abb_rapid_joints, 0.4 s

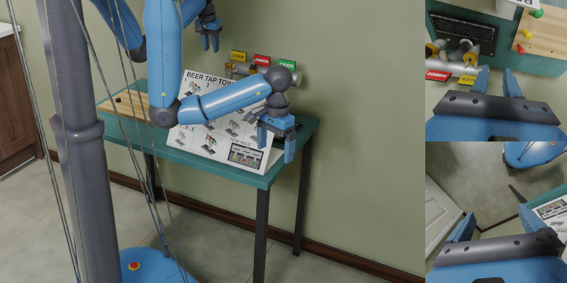R joints 42 -10 125 0 -113 -42, 289 -401 241, 1 -1 -100, 0 100 -1, 94. L joints -3 19 105 -5 -113 21, 562 208 327, 20 6 -98, -35 94 -1, 33. Torso joints 825. Base. Camera -616 -1202 969, 55 66 -50, 76 -64 -1
T_ROB_R: MoveAbsJ [41.5,-10.4,124.9,0.1,-113.5,-41.5], vmax, fine, tool0;
T_ROB_R: g_MoveTo 94.0;
T_ROB_L: MoveAbsJ [-2.9,19.1,104.7,-4.6,-112.5,21.0], vmax, fine, tool0;
T_ROB_L: g_MoveTo 33.4;
Set_torso [825.4];
Set_base [0.0,0.0,0.0];

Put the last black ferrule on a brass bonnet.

T_ROB_L: MoveAbsJ [10.3,9.3,111.9,-2.6,-106.6,9.2], vmax, fine, tool0;
Set_base [0.0,-0.3,0.0];
